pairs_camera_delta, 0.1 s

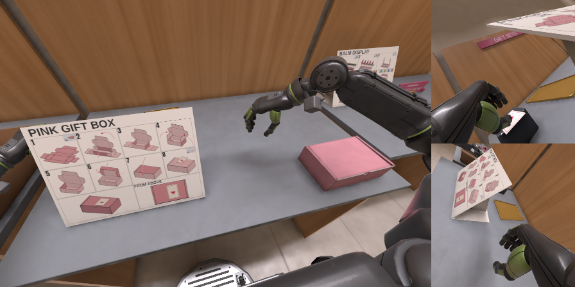R 138 -43 497, -4 69 73, -91 -33 26, 36, tips 15 21 124, 21 73 125, 4 72 126, -12 72 122, -27 75 109. L -532 -13 543, 28 -8 96, -24 96 15, 24, tips 15 -27 124, 21 -66 125, 4 -66 125, -12 -67 122, -27 -69 109. Base. Camera 1357, 0 -70 -71

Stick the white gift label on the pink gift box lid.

R: position x=+0 y=+0 z=+0 thumb thumb_x=+0 thumb_y=+1 thumb_z=+0 index index_x=+0 index_y=+0 index_z=+0 middle middle_x=+0 middle_y=-1 middle_z=+0 ring ring_x=+0 ring_y=-1 ring_z=+0 little little_x=+0 little_y=+0 little_z=+0 | L: position x=+5 y=+14 z=+23 rotation rx=+4.7 ry=-1.0 rz=-3.4 grip=+1 thumb thumb_x=+0 thumb_y=+1 thumb_z=+0 index index_x=+0 index_y=+1 index_z=+0 middle middle_x=+0 middle_y=+0 middle_z=+0 ring ring_x=+0 ring_y=+0 ring_z=+0 little little_x=+0 little_y=-1 little_z=+0 | base forward=+0 left=+0 turn_left=+0.0
